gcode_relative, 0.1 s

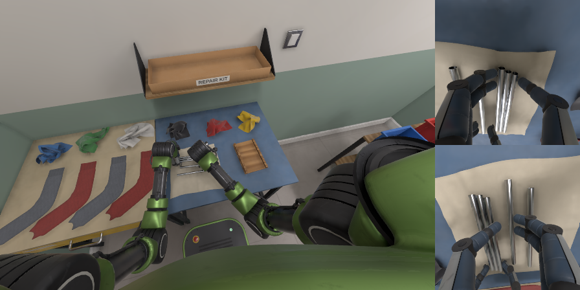R 489 -23 816, -3 0 -100, -100 8 3, 20, tips 0 -19 145, 12 18 146, -12 18 147. L 543 108 800, -1 -8 -100, 100 -6 -1, 34, tips 0 26 145, 12 -25 147, -12 -25 147. Base. Camera 100 -16 1604, 51 -12 -85, -23 -97 0

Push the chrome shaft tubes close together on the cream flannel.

T1 G91 G1 X-1.1 Y1.3 Z-3.0
T2 G91 G1 X0.0 Y0.0 Z0.0 A0.0 B0.0 C0.0 S35.2
